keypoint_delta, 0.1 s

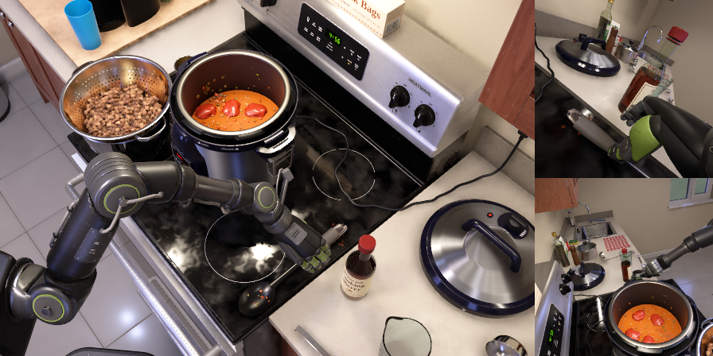R 85 1138 563, 21 96 18, 73 -3 -68, 48, tips 16 18 113, 25 82 114, 6 83 114, -11 83 111, -28 83 97. Camera 1198, -2 83 55, 100 2 0

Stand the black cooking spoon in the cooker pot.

R504501511490504494486506478t500500500i500501500m500500499r500500500l500500500
